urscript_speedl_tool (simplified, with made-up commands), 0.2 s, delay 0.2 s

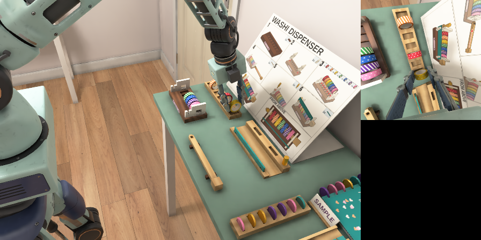R 177 614 765, 25 96 10, 90 -27 33, 40. Base. Camera 672, 0 67 74, 100 0 0

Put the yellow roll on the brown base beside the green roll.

speedl(in_tool([0.122, -0.095, -0.102, 0.06, 0.01, 0.00]), a=5)
rq_move(185)
set_base([0.000, 0.000, 0.00])
